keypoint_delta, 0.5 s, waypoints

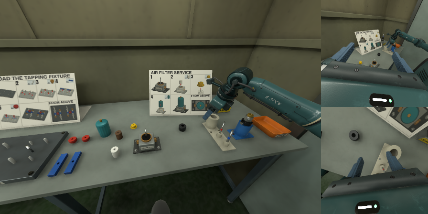R 239 311 424, -14 94 31, 71 -12 69, 66. L -278 61 160, 67 7 74, 73 12 -68, 110. Base. Head 0 33. Camera 446, 0 54 84, 100 0 0

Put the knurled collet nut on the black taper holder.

R368579563565504405504526446 B500500500
